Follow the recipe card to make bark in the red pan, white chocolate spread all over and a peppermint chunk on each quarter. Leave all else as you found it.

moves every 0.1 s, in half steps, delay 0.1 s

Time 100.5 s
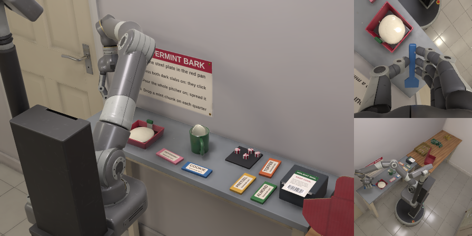C531 R432728679503594466401498485012t500480675i530514678m500515678r470516678e465649611

R545494455479468495500
R547498455480470493500
R548502452481470490500
R548502450481468490500
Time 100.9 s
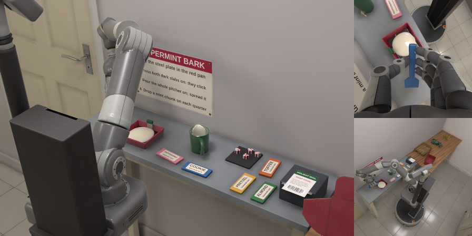C531 R442727668516588455407498463012t500480675i530514678m500515678r470516678e463646609

R548502450481468488500
R546502453482468487500e494482485
R546502453482468487500e497480480
R548502450484468487500e492478478
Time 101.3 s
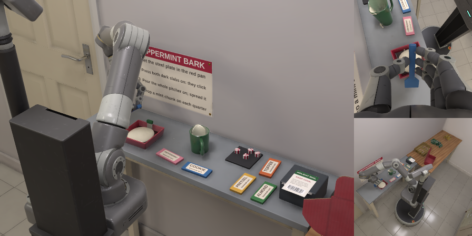C531 R453727658534580450419498442012t500480675i530514678m500515678r470516678e462641605

R548500450485468484500e490476474
R546500451485470484500
R541502457489474487500
R535502463489478489500
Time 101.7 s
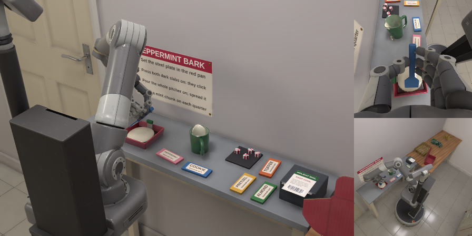C531 R463727647553570452434499425012t500480675i530514678m500515678r470516678e461636599

R524500474492482490500
R513500484495488493500
R507500491
hold
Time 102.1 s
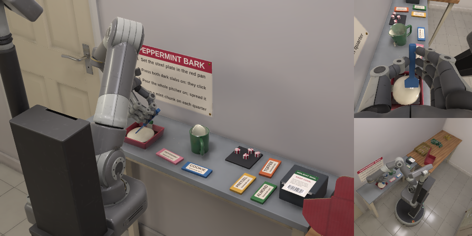C531 R468727642562564456443498418012t500480675i530514678m500515678r470516678e459633595

hold
R500500500
hold
hold
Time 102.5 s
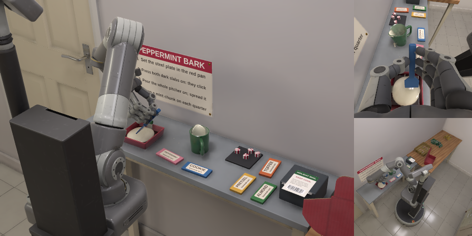C531 R468727641562564456443498418012t500480675i530514678m500515678r470516678e459632594

R501518502500502500500
R498536505500504500500
R488536509500506500500
R478524510
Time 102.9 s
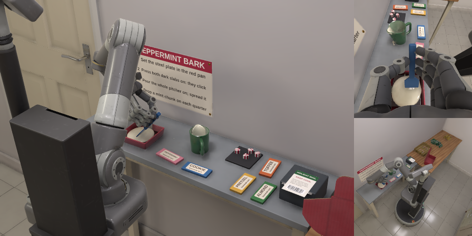C531 R468731642562564455442498419012t500480675i530514678m500515678r470516678e460635597

R468512512
R460504513e489514521
R459500515e489514521
R464500511
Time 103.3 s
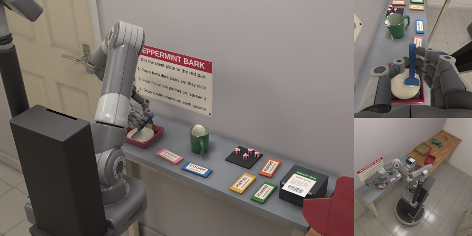C531 R460735645561564454441499420012t500480675i530514678m500515678r470516678e458638602

R484500502
R507500489
R527500481
R534500477
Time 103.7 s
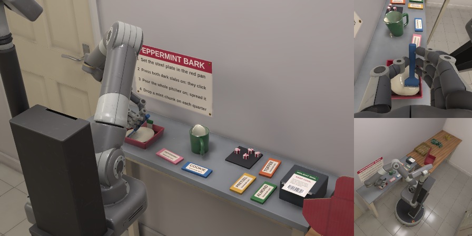C531 R459735645561564454441499420012t500480675i530514678m500515678r470516678e457639604

R536498476
R538498475
R538500475
R536500476
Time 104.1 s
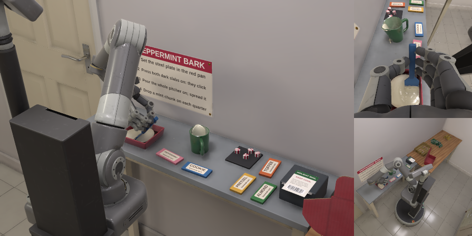C531 R467735639561564454441499420012t500480675i530514678m500515678r470516678e461636598

R536500476e519490478
R535494478
R521480492
R502466512
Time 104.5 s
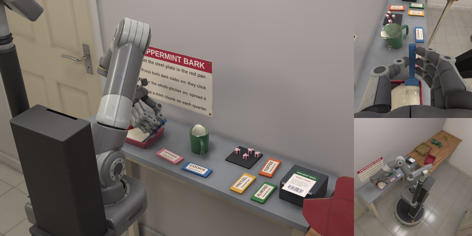C531 R474735635561564454441499420012t500480675i530514678m500515678r470516678e464633593

R493472545
R494490569
R497512565
R497524548
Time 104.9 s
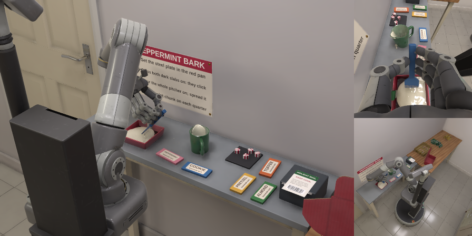C531 R474729643561565454440498420012t500480675i530514678m500515678r470516678e462634596

R489524532
R479520525e498526529
R473510525
R471504526
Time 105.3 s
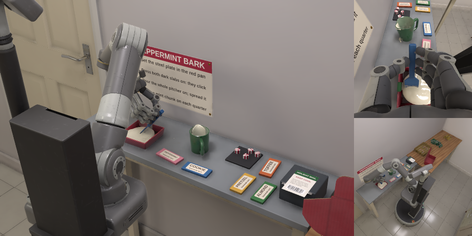C531 R470735652561564453440498420012t500480675i530514678m500515678r470516678e461641604

R467500527
R471500526
R495500510
R520500490t500525489i500485494m500486494r500486494
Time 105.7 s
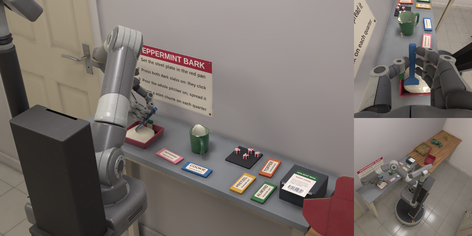C531 R464735658561564454441498420012t500480675i530514678m500515678r470516678e456645609

R533498479
R536500476
R536500476e526488479
R538498475
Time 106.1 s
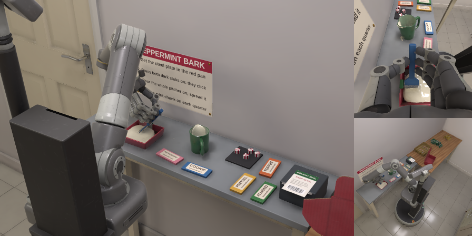C531 R471735654561564454441499420012t500480676i530514678m500515678r470516678e459642606

R538500475
R536500476
R536498476
R532492477
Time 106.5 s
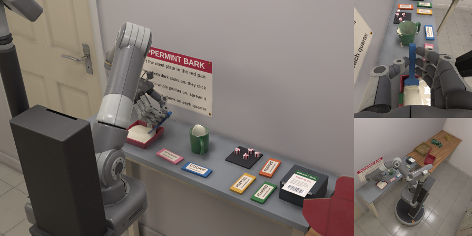C531 R479735648561564454441498420012t500480676i530514678m500515678r470516678e464639601

R513474489
R491460499
R488472502
hold
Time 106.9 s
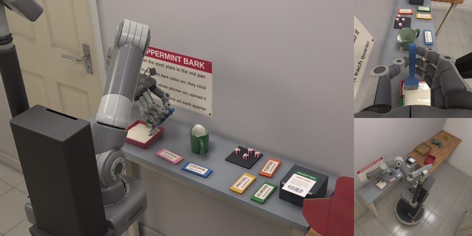C531 R481729646561565454441499419012t500480676i530514678m500515678r470516678e464635596

hold
hold
hold
hold
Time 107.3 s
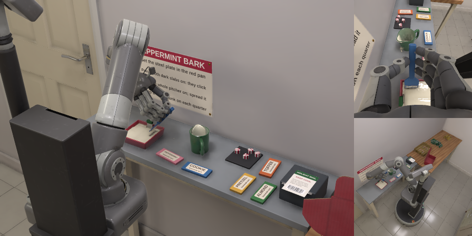C531 R481729646561564454441498420012t500480676i530514678m500515678r470516678e463635596

hold
R498494501500502500500
R487476511503508503500e500500500
R474458522505514507500e496500501
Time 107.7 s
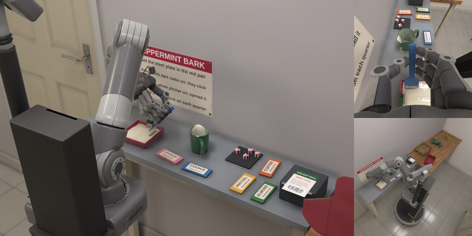C531 R480728647560565453439498420012t500480676i530514678m500515678r470516678e463635596

R459458533508522510500
R445466542511528513500
R440474546514530514500
R440480546516530513500
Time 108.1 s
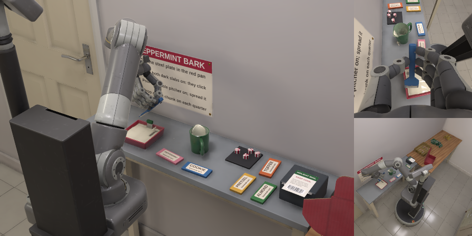C531 R470719655545573449426498433012t500480676i530514678m500515678r470516678e461636599

R438488547515530511500
R438496547515530511500e502528529
R437498547517530511500e506526528
R438498547519530510500e505524524
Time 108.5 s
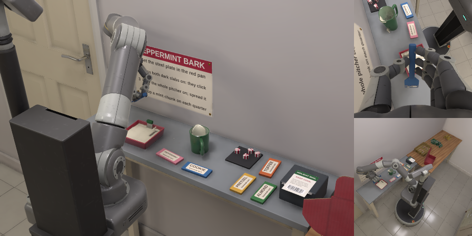C531 R456717666526582450413498451012t500480676i530514678m500515678r470516678e460641605

R437500547520530507500
R437502547520532507500
R438504545520532507500
R440508544519530506500
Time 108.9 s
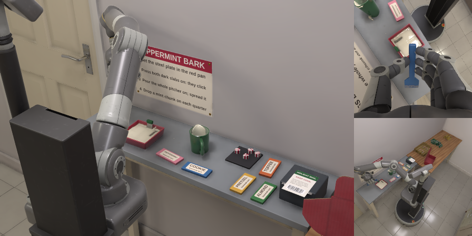C531 R441717676510590457404498473012t500480676i530514678m500515678r470516678e460646610

R443518541520530503500
R448528537520530503500
R454536532522530502500e524510502
R458544531522530502500e527508498
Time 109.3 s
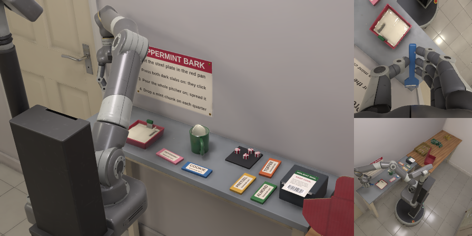C531 R429722685500595469400499495012t500480676i530514678m500515678r470516678e460650613

R461556527522530500500
R464562524523532500500
R467568521523532498500
R470572518521530499500
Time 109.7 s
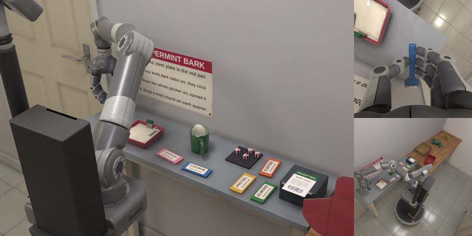C531 R420735692496599485402499519012t500480676i530514678m500515678r470516678e464651613

R470576518520530497500
R472574517519528495500e503512507
R482566509514518497500
R493554503
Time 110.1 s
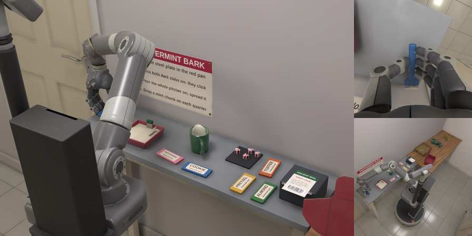C531 R414751696498600499408498539012t500480676i530514678m500515678r470516678e464654615

R500538500
R500522500t500519492i500489495m500490496r500490496
Rt500507498i500496499m500496499r500496499
R499502498t500499500i500501500m500501500r500501500
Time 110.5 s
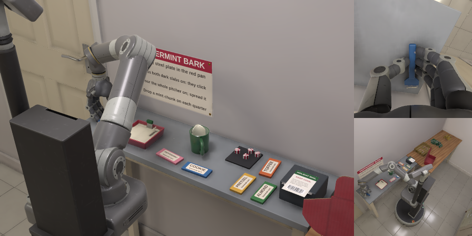C531 R413758696498600500408498540012t500480676i530514678m500515678r470516678e465657617

Rt500498500i500502500m500502500r500502500
Rt500497500i500503500m500503500r500503500
R502502499t500496500i500504500m500504500r500504500
Rt500493500i500508500m500507500r500506500
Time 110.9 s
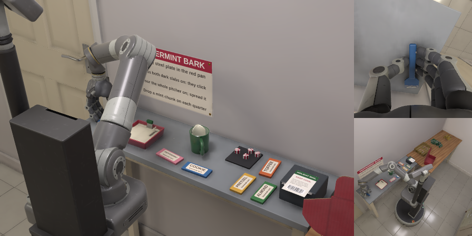C531 R413758696498600501408498540017t500478676i530518679m500518678r470519678e465656617

Rt500492501
Rt500492501
hold
Rt500494501
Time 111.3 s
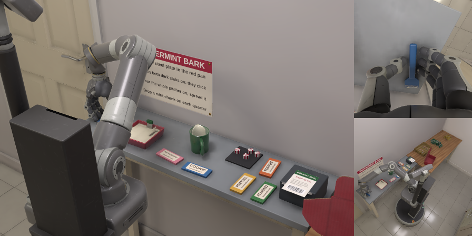C531 R413758696498600501408498540029t500472676i530525679m500524678r470524678e465656617

hold
hold
hold
R502484499t500498501
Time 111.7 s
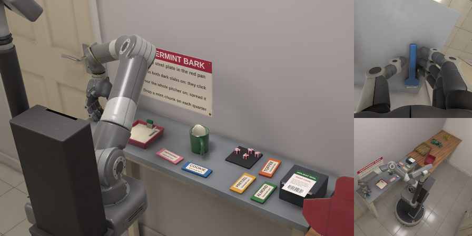C531 R413758696498600501408498540032t500470676i530525679m500525678r470524678e465656617

R506466498
R518452491t500504500
R528454483
R521472488t500505500
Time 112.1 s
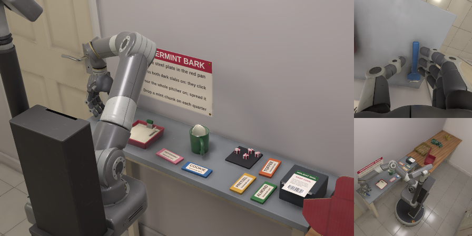C531 R416751695498600501408498540032t500470676i530525679m500525678r470524678e465653614

hold
Rt500502500
hold
Rt500500499r500501500
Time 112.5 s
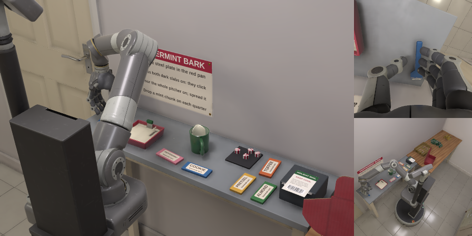C531 R418748694498600501408498540028t500473676i530525679m500525678r470524678e467650611

Rt500491503i500514503m500509503r500514503
Rt500469507i500542505m500531506r500547504
Rt500448504i500574493m500551503r500575493
Rt500444497i500580477m500552497r500579478
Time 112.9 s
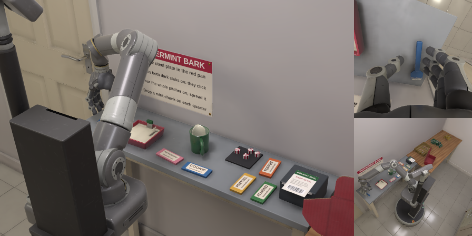C531 R418748694498600501408498540064t500456682i530552684m500544684r470554684e467650611

Rt500462494i500557475m500537494r500555475
Rt500479494
Rt500489496i500511491r500510492
Rt500494497m500502499
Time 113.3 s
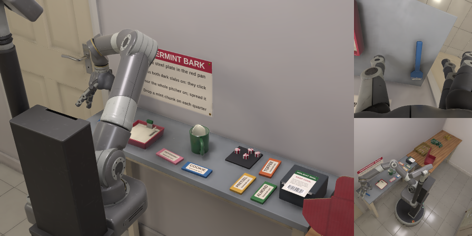C531 R418748694498600501408498540152t500411678i530622660m500590679r470622659e467650611

R503494497t500502498i500502498m500496499
R520470486502500499500t500512499m500488499r500501499
R542444476e522464457
R551432470502500499500t500510499m500489499e525460448
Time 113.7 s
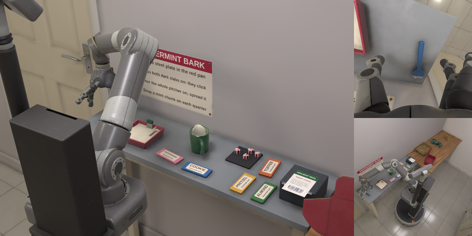C531 R421744692498600502408498540142t500416676i530624657m500581678r470624658e467648609

R551434470501500497500t500508500m500488500e520458445
R548434469t500508500m500487500
R550434468t500507500m500487500
R555436469502500499500t500507500m500488500
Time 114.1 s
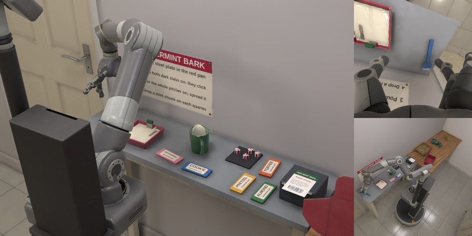C531 R432729685499600503408498540118t500425676i530624657m500567678r470623658e472639597

R556440468t500507500m500487500
R561448462501502497500t500508499m500487500
R564456461t500509499m500488500
R568464460499500498500t500509500m500488500e508478441
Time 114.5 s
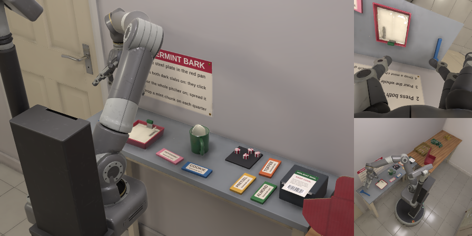C531 R445716677500600506408498540094t500434676i530624657m500551678r470623658e474630582

R572476458499500498500t500510500m500488500e510480441
R576486457501500497500t500510500m500488500e504480443
R575492455t500510500m500488500
R575498455t500510500m500488500
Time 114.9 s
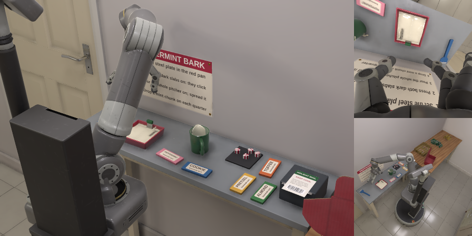C531 R461712668501600507408498540069t500444676i530624657m500537678r470623658e475625568

R576500457502500499500t500512500m500495500
R575500455t500512500m500495500
R576498452501502497500t500512500m500497500e498492454
R577500454t500512500
